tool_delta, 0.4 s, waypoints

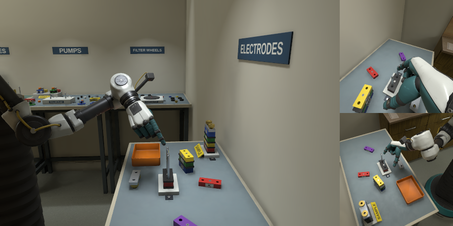R -34 275 740, 53 84 11, 20 0 -98, 61, tips 15 -5 125, 15 99 126, 6 43 74, -10 40 66, -21 39 60. Base. Camera 432, 0 26 97, 100 0 0

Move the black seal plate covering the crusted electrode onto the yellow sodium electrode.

R453548549492500513499t500499500i500500500m500500500r500500500l500500500 B500500500
